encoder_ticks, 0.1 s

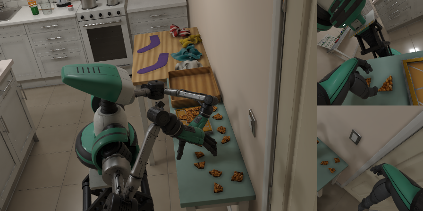R joints 116 95 -54 118 -80 106 -156, 318 -396 421, 3 -1 -100, 100 0 3, 96, tips 15 -12 123, 21 106 124, 4 106 125, -13 107 122, -28 104 102. L joints 74 34 -73 82 109 -104 -105, 428 113 65, -2 -2 -100, 91 41 -2, 48, tips 15 -15 124, 23 -78 125, 7 -78 125, -10 -41 66, -22 -39 59. Torso joints 269. Base. Camera 131 -1295 1229, 8 83 -54, 98 -17 -12
3372,3125,1435,3386,1134,3249,278,96,15,-12,123,21,106,124,4,106,125,-13,107,122,-28,104,102,2895,2431,1219,2984,3287,864,852,48,15,-15,124,23,-78,125,7,-78,125,-10,-41,66,-22,-39,59,269,0,0,2048

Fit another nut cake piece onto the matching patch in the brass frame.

3371,3127,1434,3388,1135,3247,279,96,15,-12,123,21,106,124,4,106,125,-13,107,122,-28,104,102,2906,2327,1186,2919,3259,850,797,48,15,-15,124,23,-78,125,7,-79,125,-10,-41,66,-21,-39,59,270,0,0,2048
